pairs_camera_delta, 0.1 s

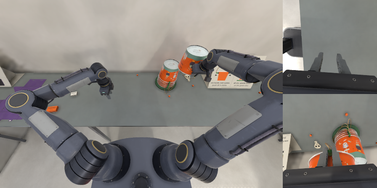R 369 -132 702, 0 21 98, -100 -1 0, 11. L -224 7 711, 0 58 81, 0 -81 58, 36. Base. Head 0 54. Camera 775, 0 -58 -81

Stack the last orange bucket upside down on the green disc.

R: position x=-16 y=-38 z=+37 rotation rx=+0.3 ry=+0.0 rz=+0.0 grip=-11 | L: position x=+0 y=+0 z=+0 | base forward=+0 left=+0 turn_left=+0.0 | head pan=+0.1 tilt=+0.0
